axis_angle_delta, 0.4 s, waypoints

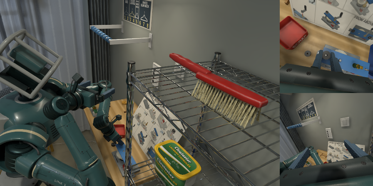R 325 -84 499, 63 77 -7, 77 -63 0, 110. L 423 50 86, 48 21 -85, 39 -92 -1, 24. Base. Camera 332 -787 850, 19 86 -47, 98 -19 5

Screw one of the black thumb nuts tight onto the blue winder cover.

left position: 0.0 0.0 -0.5; gripper: 0.0
base: 0.0 0.0 0.0
